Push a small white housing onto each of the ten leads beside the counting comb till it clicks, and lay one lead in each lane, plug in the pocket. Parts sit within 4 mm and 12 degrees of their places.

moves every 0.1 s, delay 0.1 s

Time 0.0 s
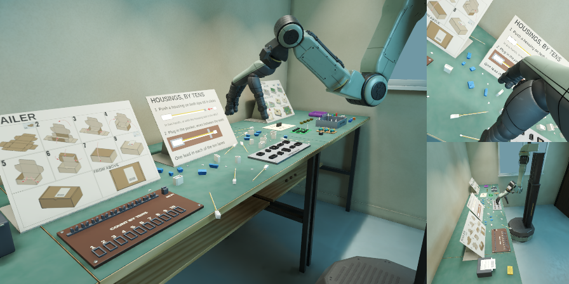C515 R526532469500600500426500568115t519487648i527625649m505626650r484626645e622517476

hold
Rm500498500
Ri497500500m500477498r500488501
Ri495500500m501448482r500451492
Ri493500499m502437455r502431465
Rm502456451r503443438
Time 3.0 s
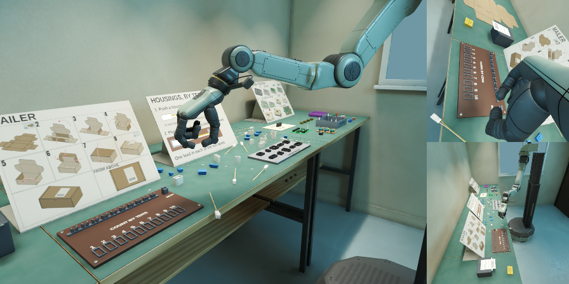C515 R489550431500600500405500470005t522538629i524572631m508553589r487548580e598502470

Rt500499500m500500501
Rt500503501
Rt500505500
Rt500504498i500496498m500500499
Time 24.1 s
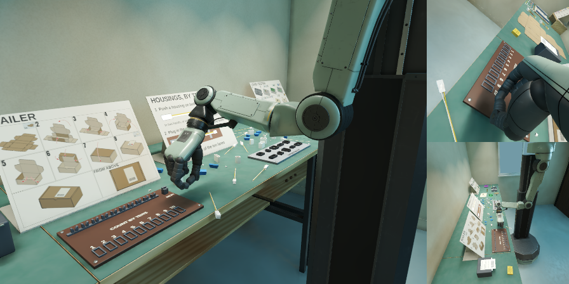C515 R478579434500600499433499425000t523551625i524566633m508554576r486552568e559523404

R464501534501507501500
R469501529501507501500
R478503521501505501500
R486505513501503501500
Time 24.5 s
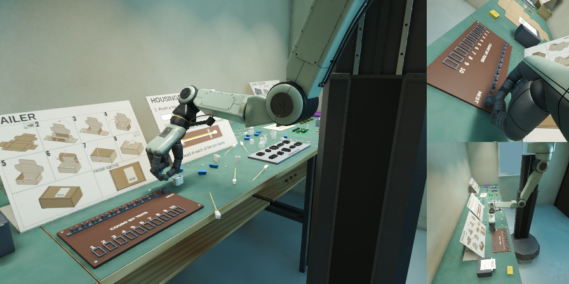C515 R463579450500600499425499434000t523551625i524566633m508554576r486552568e545518417

R494504505
R499501501
hold
hold
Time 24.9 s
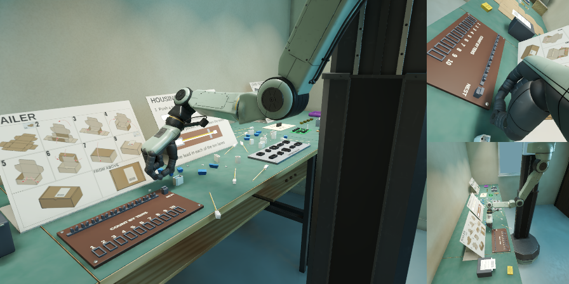C515 R459581453500600499424499436000t523551625i524566633m508554576r486552568e542516420

R502500493500499500500
R503499486500498500500
R503500484501498500500
R503500487501498500500
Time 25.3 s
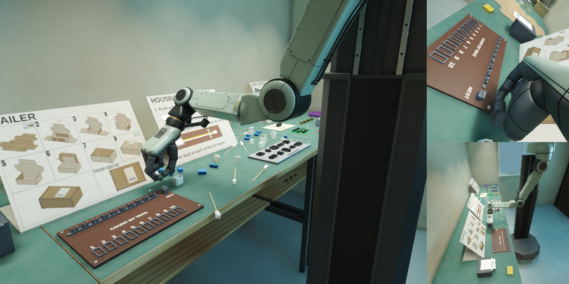C515 R459581451500600499424499435000t523551625i524566633m508554576r486552568e543517418

R502500493
R500500498
hold
hold
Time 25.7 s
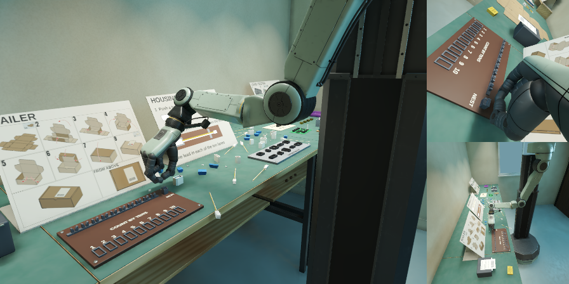C515 R460581447500600501426500433000t523551625i524566633m508554576r486552568e545518415

hold
hold
hold
R500500499
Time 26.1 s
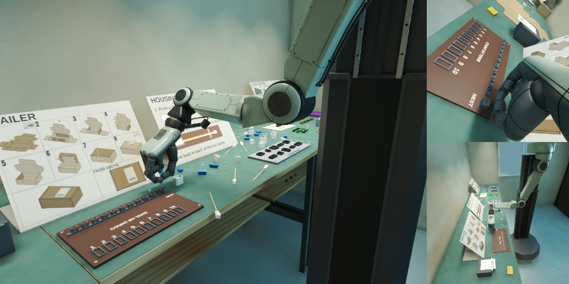C515 R460581447500600500426500433000t523551625i524566633m508554576r486552568e545518415

hold
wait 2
R504502495
R508505491
R509506490
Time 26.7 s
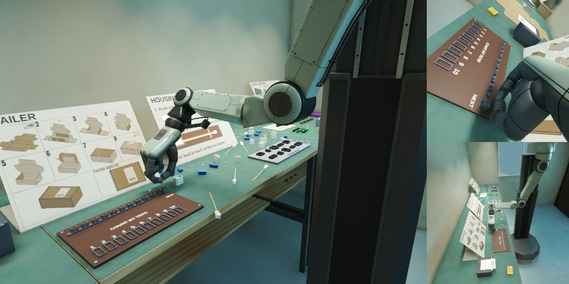C515 R460581447500600500426500433000t523551625i524566633m508554576r486552568e545518414

R508505492
R504506495
R500507499
R499505501
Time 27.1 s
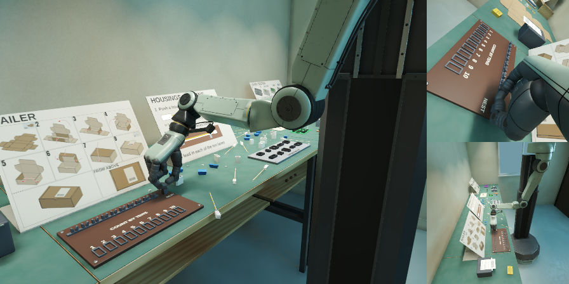C515 R464584442500600500426500433000t523551625i524566633m508554576r486552568e549520411

R498502502
hold
hold
hold
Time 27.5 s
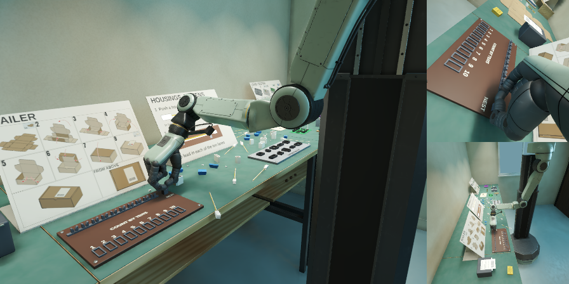C515 R463585443500600500426500433000t523551625i524566633m508554576r486552568e548520412

R500498500
R501495500
R501495499
hold
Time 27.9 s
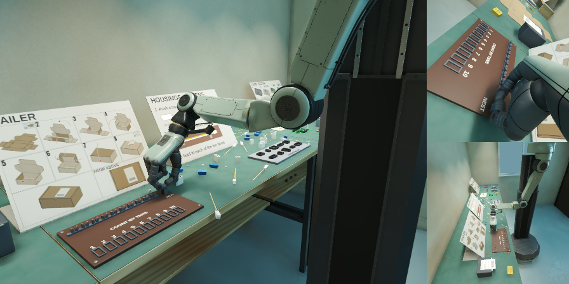C515 R463584443500600500426500433000t523551625i524566633m508554576r486552568e548520412

hold
hold
R501500500
R502500499
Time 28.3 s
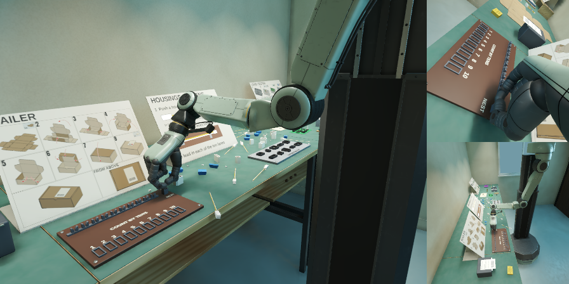C515 R463583443500600500426500433000t523551625i524566633m508554576r486552568e548520411

R502503498
R501506499
R499505501
R497502502
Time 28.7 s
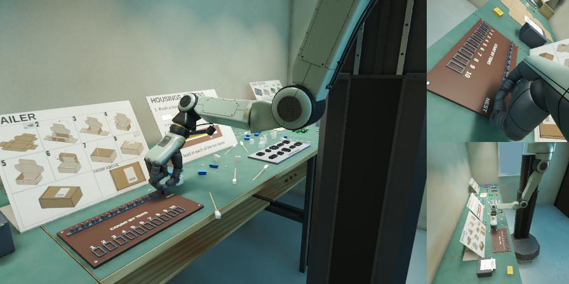C515 R464585442500600500426500433000t523551625i524566633m508554576r486552568e549520411

hold
hold
hold
Rt500500501i501494495m500500501r500499501
Rt500495502i501499497m500499506r501498505
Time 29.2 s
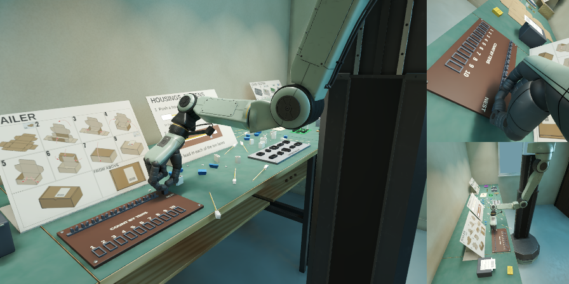C515 R463585442500600500426500433000t523551625i524566633m508554576r486552568e548520412

Rt500490503i500505498m500501509r500500507
Rt499489504i499507499m500499510r500498509
Rt499490503i499507499m500499507r500498508
Rt500496501i500503500m500499505
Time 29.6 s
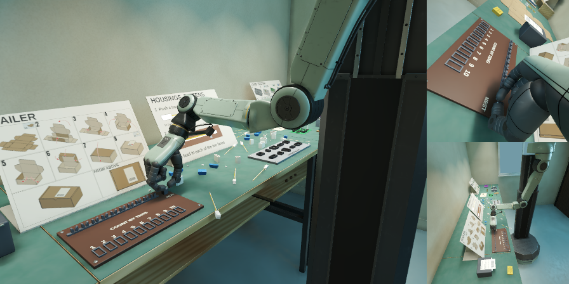C515 R463585443500600500426500433001t522542628i524571631m508553586r486550577e548520412

Ri500501500
hold
hold
hold
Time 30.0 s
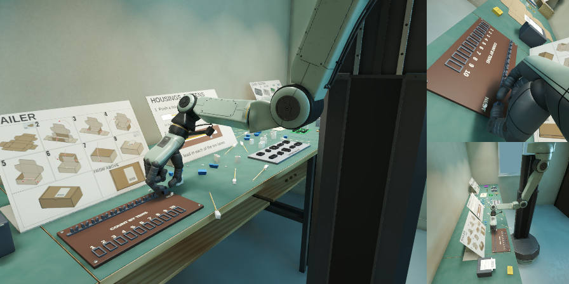C515 R463585443500600500426500433005t522539629i524574631m508553590r486549580e548520412

R500498500
R500495500
R503490501500501500500
R507486503500503500500
